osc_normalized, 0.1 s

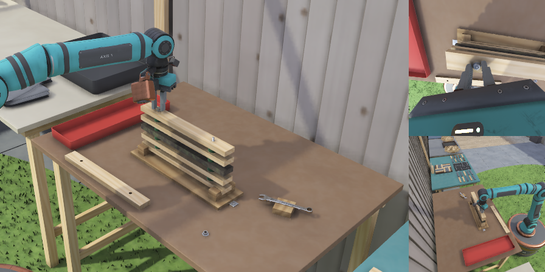R 694 -253 210, 0 0 -100, 15 -99 0, 21. Camera -587 -1222 1052, 73 45 -51, 54 -84 3

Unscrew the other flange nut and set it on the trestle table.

[-0.002, -0.004, 0.004, 0.000, 0.000, 0.000, 0.87]
